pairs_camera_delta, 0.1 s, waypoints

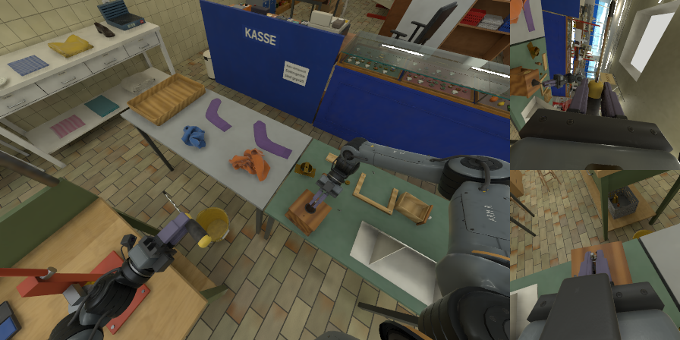R 252 144 727, -56 79 23, -71 -61 37, 9. L -180 132 442, 64 -69 33, -6 -47 -88, 27. Base. Camera 875, 0 -53 -85

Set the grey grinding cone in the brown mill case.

R: position x=+3 y=-1 z=+5 rotation rx=-1.3 ry=-1.1 rz=+0.6 grip=-9 | L: position x=-1 y=+0 z=+0 grip=-27 | base forward=+0 left=+0 turn_left=+0.0
